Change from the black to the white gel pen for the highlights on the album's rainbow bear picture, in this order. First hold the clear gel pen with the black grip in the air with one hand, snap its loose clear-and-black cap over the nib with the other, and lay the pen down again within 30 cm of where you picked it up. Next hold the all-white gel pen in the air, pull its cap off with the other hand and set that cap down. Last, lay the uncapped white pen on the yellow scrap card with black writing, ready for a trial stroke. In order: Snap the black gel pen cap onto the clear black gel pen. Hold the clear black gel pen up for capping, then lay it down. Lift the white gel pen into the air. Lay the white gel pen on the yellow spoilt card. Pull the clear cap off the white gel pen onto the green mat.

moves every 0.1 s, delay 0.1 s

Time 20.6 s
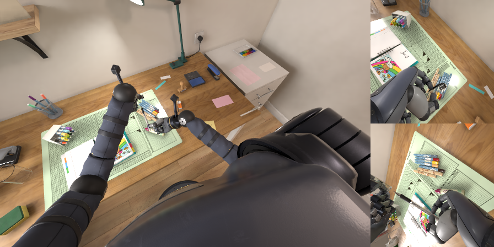C561 R453651327404512475497585552000t518536606i519554608m507545563r490542556l478542551e561630273 L443635355535570563586449509002t518467607i519443607m506455563r490457556l478458551e429615254

L504504493
L503505493t502481485i503514494
L502504494
hold
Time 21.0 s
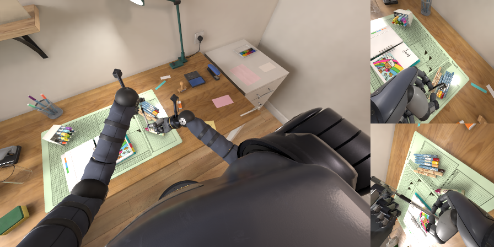C561 R453651327404512474497585552000t518536606i519554608m507545563r490543556l478542551e561630273 L445637352534570563586449509002t518466607i518443608m506455563r490457556l478458551e429617251

hold
hold
L502503496
L504505491
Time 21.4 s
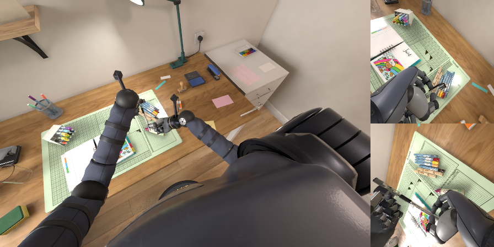C561 R453651327404512475497585552000t518536606i519554608m507545563r490543556l478542551e561630273 L445637351535570563586449509002t518466607i518443608m506455563r490457556l478458551e429617251

L505507489
L504506489
L505507489
L505507490e498504492
